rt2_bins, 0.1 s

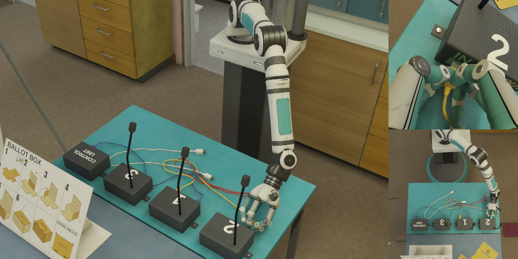R 729 400 814, 80 -5 -60, -30 -90 -32, 8, tips 0 -10 141, 4 -1 137, 7 8 141, -1 15 143, -11 -10 143. Base. Camera 1690 800 2053, -65 -42 -63, -54 84 -1

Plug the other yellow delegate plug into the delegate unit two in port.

0 131 128 128 128 128 128 229 128 128 128 128 128 128 128 128 128 128 128 128 128 128 128 128 128 128
